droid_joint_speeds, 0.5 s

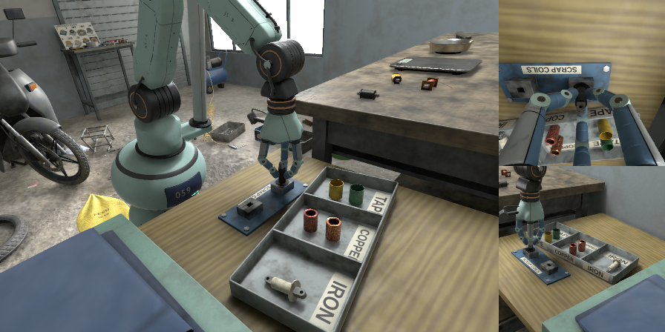R joints -6 12 108 -2 50 -52, 424 43 58, -1 0 -100, 51 86 -1, 13, tips 0 -15 146, 11 7 147, -12 7 146. Torso joints 156. Base. Camera 805 -426 407, -64 61 -48, 72 69 -8

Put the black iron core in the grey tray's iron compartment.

[-0.01, -0.08, -0.07, 0.00, 0.15, 0.00, 1.00, 0.000, 0.000, 0.001, 0.001, -0.001, 0.001, 0.002, -0.001, 0.000, 0.000, 0.000, 0.000, 0.000]
